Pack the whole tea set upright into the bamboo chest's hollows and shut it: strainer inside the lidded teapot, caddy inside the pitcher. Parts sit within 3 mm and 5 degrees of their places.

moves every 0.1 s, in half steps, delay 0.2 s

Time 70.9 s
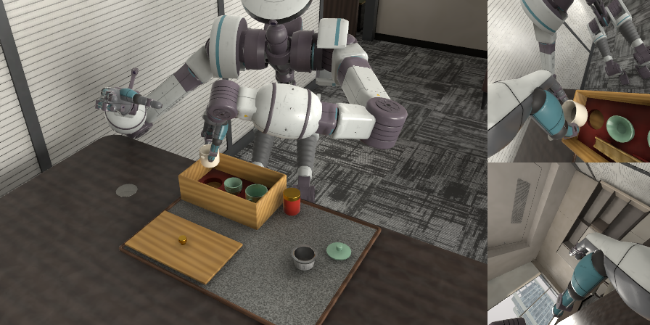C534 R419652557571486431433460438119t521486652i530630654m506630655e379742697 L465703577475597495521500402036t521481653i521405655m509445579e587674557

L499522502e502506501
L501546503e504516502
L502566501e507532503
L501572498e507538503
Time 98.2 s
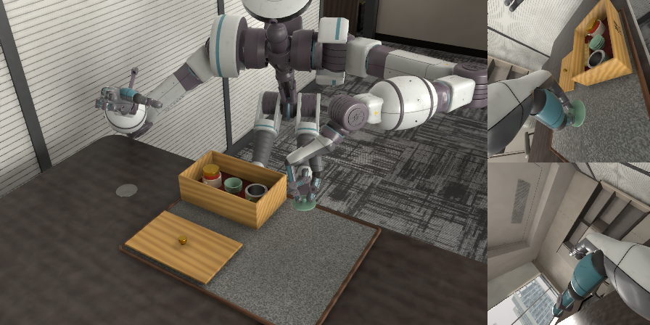C534 R418651557571486431433459438119t521486652i530630654m506630655e379742697 L529707524499590457600500499002t521458653i524428655m509445579e658662589

L424484575500516500500
L426498575500516500500
L428504570502514501500e454496466
L440514557502512501500e462496471
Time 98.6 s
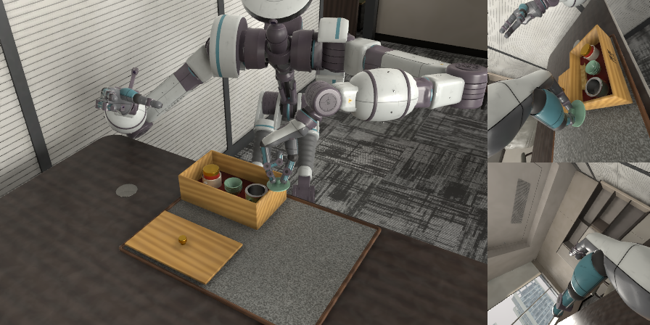C534 R419652557571486431433460438119t521486652i530630654m506630655e379742697 L511704543494590458599500486002t521458653i525428655m509445579e647660580

L461522538500510500500e475504481
L481520520e487508490
L493510506501504503500e494504498
L499504502e504504502
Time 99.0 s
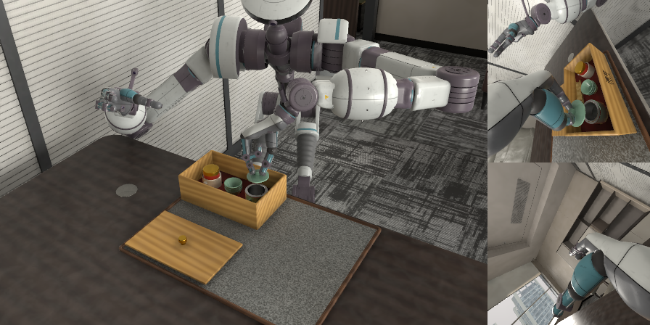C534 R418652557571486431433460438119t521486652i530630654m506630655e379742697 L499707554491591459598499478002t521458653i525428655m509445579e641660576

hold
Lt502491498
L500510500
L502528501501500503500
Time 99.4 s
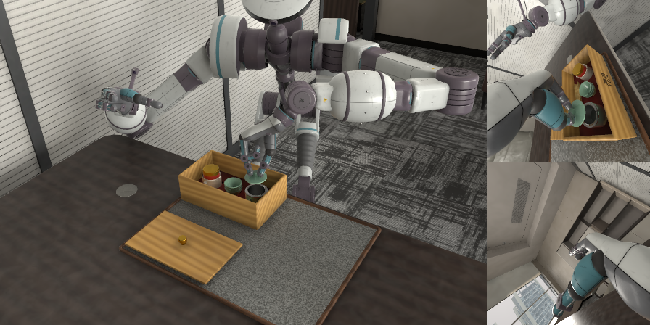C534 R419652557571486431433460438119t521486652i530630654m506630655e379742697 L499708554490591459597501477002t521458653i525428655m509445579e641660576

L502540501
L503540499
L500534500
L500528500
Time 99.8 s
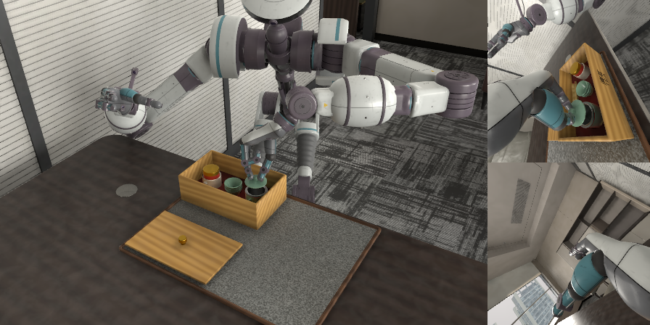C534 R419652557571486431433460438119t521486652i530630654m506630655e379742697 L499714554489591460597502477002t522458653i525428655m509445579e642665576

L499518502
hold
hold
hold
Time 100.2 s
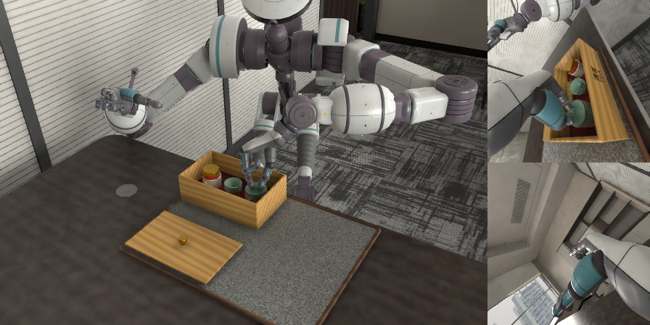C534 R418652557571486431433460438119t521486652i530630654m506630655e379742697 L499719554489591460597502477002t522458653i525428655m509445579e642667576

Lt501495499i500505499
Lt501500500i500501500
Lt500501500i500499500
hold
Lt500501500i500499500
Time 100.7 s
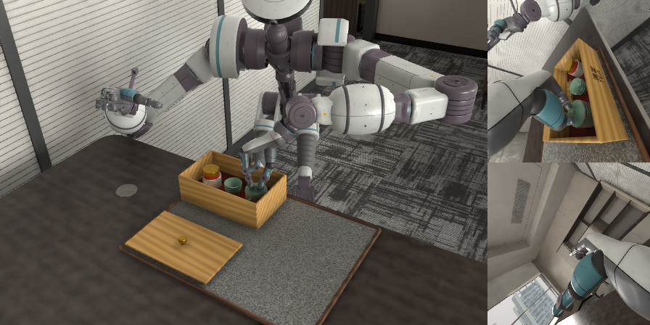C534 R418652557571486431433460438119t521486652i530630654m506630655e379742697 L499719554489591460597502477003t522459654i524427656m509445579e642667576

hold
Lt500505499i500495499m500500501
Lt500506499i499493499m500500502
Lt500504500m500501509
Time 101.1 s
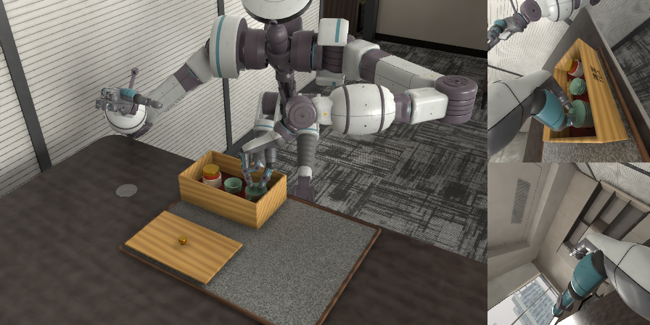C534 R418652557571486431433460438119t521486652i530630654m506630655e379742697 L499719554489591460597502477005t522461654i524426656m509445579e642667576

Lt500501500i499497500m500499509
L499490497m500500504
L495470496499502502500t500499500m500500503e498482499
L479458483499506502500m500500503e479474489
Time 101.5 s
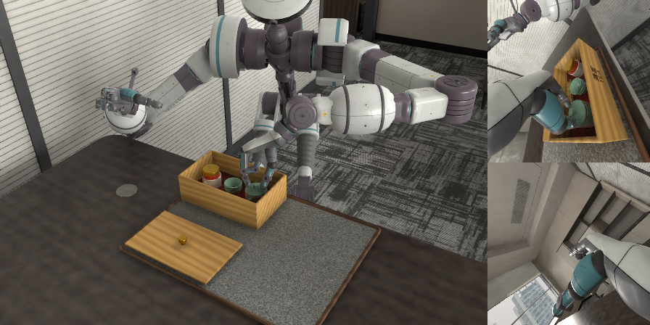C534 R418652557571486431433460438119t521486652i530630654m506630655e379742697 L499719554489591460597502477013t522465653i523419655m509445587e642667576

L453460461500510500500e455480473
L432472444500512500500m500500503e432488461
L423484436499514502500e424498460
L423492436498516504500e425510462
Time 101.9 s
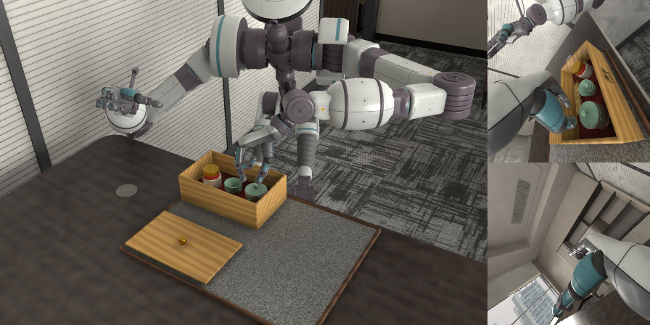C534 R419651557571486431433459438119t521486652i530630654m506630655e379742697 L492711549486591460596502472012t522465653i523419655m509445590e633662571

L425496436498516504500m500500501e419512465
L425502436499514502500
L423502436497514503500
L423512436497514503500
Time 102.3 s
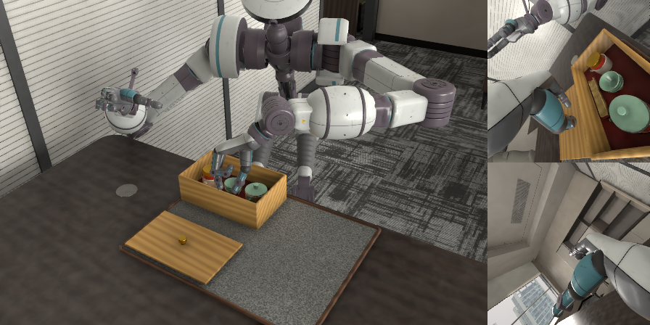C534 R419652557571486431433460438119t521486652i530630654m506630655e379742697 L477710537481590462592503462012t522465653i523419655m509445592e620664565

L423514436497514503500e412524477
L426518439499514502500e406524481
L431524441497514501500e408530486
L445528454497512503500e428530492
